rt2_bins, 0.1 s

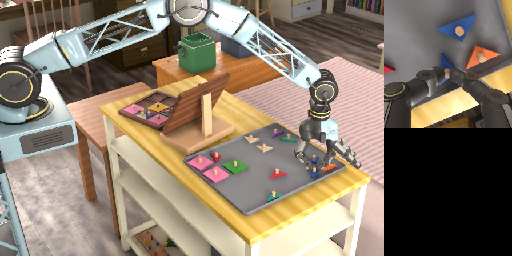R 861 -293 39, 1 0 -100, 91 -42 1, 6, tips 0 -17 177, 30 126 156, 0 12 178, -30 126 156. Base. Camera -34 -1352 983, 35 79 -51, 90 -43 -4

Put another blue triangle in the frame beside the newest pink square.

0 128 129 135 128 128 128 255 128 128 128 128 128 128 128 128 128 128 128 128 128 128 128
